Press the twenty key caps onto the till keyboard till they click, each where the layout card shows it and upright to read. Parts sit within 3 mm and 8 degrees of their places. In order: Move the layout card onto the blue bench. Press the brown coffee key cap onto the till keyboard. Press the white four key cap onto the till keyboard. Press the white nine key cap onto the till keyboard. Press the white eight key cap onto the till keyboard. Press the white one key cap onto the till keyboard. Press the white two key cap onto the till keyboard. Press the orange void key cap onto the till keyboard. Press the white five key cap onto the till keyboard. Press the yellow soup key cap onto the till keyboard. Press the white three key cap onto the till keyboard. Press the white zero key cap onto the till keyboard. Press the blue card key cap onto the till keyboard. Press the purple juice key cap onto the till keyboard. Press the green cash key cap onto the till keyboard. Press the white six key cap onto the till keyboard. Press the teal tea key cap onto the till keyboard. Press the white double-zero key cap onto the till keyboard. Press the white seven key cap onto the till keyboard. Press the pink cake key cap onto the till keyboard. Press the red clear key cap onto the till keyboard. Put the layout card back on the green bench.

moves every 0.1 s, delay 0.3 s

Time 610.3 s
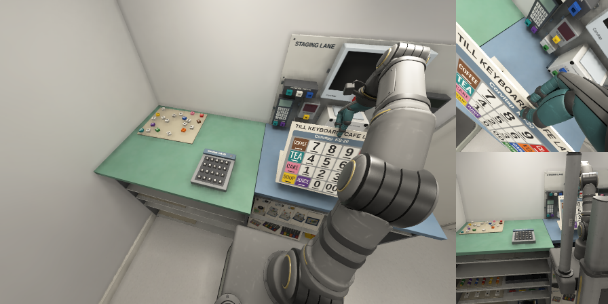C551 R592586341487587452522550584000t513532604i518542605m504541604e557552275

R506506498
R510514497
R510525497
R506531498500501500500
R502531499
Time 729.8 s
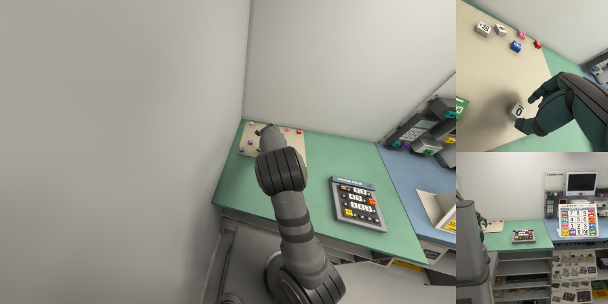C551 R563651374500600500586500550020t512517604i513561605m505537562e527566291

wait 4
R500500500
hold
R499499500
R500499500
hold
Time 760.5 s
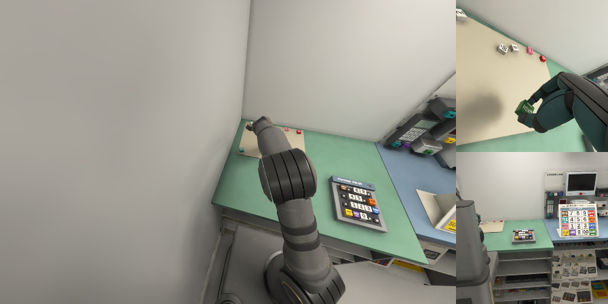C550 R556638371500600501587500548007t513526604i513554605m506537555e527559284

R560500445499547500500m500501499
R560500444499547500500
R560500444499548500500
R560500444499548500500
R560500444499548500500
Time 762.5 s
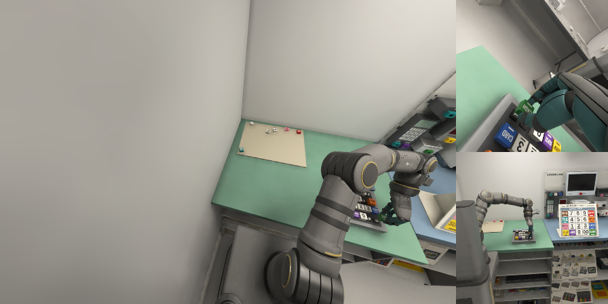C550 R641642291500600500473500404007t513526604i513554605m506538553e572576298

hold
hold
R499501500497499500500
R498503500495498501500
R498506500
R499508500
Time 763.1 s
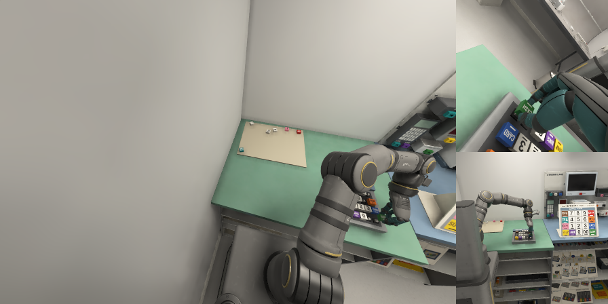C550 R641642291500600500473500404007t513526604i513554605m506538553e571576298

R500509500
R500510500
R500509500
R500509500
R500509500
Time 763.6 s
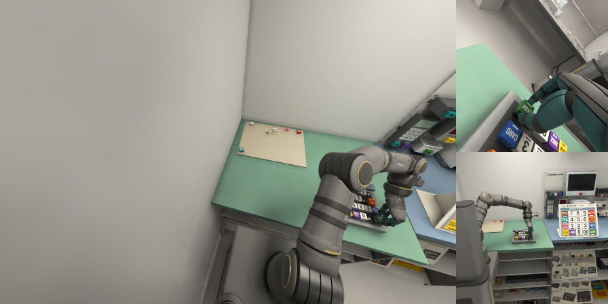C550 R640646291499600496475496403007t513526604i513554605m506538553e572578299

R500510500
hold
hold
hold
R500504500t502522491i504477490
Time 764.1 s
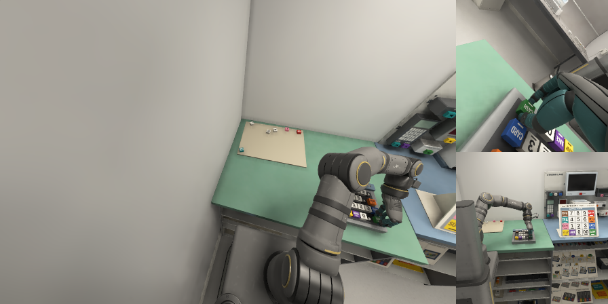C550 R640648291500600496474496403007t513526603i513554605m506538553e572579300

R500500500t501508498i502492498
R501499500t500499500i499500500
R501498500i499501500
R501495500t500498500i499501500
R500490500t500498500i500502500
R500484500t500497500i500503500
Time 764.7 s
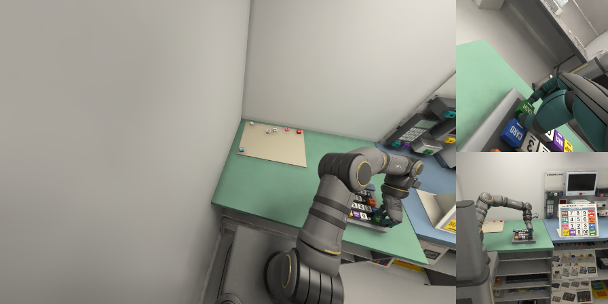C550 R640647291500600496474496403010t513525603i513556605m506538553e572579300

R499479502
R496479509500497499500t500497501i500501500m500499504
R490482518499492497500m500498506
R482489532499485495500m499498506
R474495544499480494500m499500505
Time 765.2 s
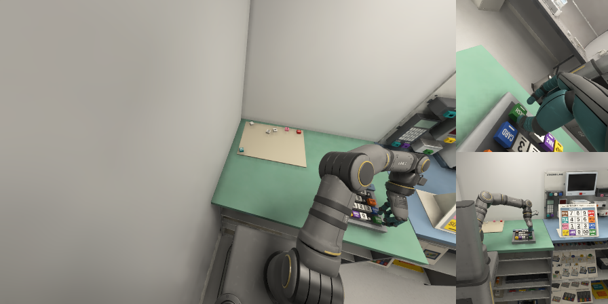C550 R639641292500600496475496403014t513521604i513559605m506538553e570576299

R468499556500475493500m500501504
R464500562501472491500m500500502
R462500565502470491500m500500502
R462500566503470491500
R462500566503470491500
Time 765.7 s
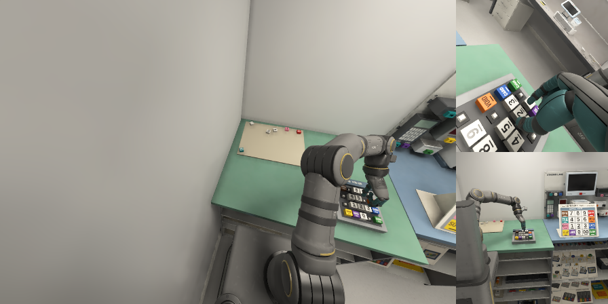C550 R629638311511599497506496400015t512519604i513559605m505536561e554572301

R462500566504470492500
R462500565505470492500
R463500565506470493500
R464500564507470493500
R464500565508470494500
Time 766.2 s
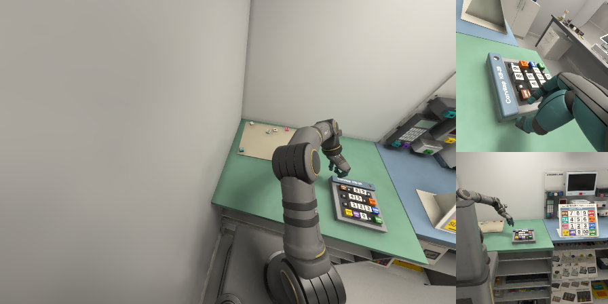C551 R612638342523597510551497414015t512519604i513559605m505536562e538572300

R465500564508470494500
R465500565509469495500
R465500564509469496500
R466501565509469497500
R466507565510469498500
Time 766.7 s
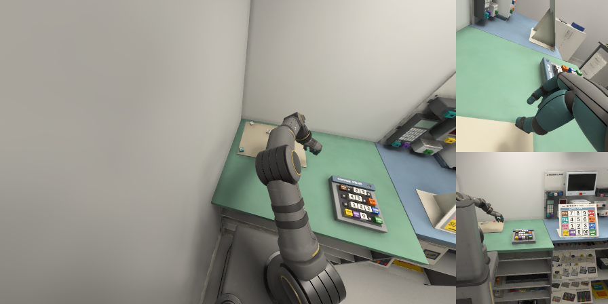C551 R596638371522592532584498446015t513519604i513559605m505536562e529575300

R467514565510470498500
R470520560510472499500
R473522554509474500500
R480519543507479501500
R486513531505485501500
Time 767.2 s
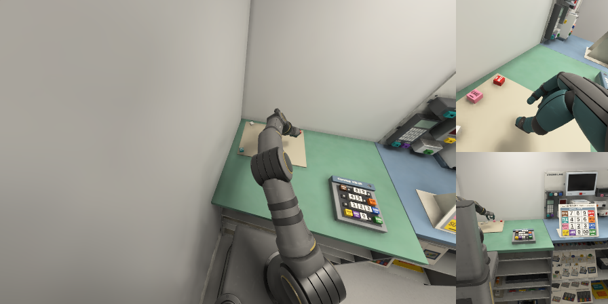C551 R579642401506586551599499489015t513519604i513559605m505536562e529583305

R494507517503492501500
hold
R502500501501499500500
hold
hold
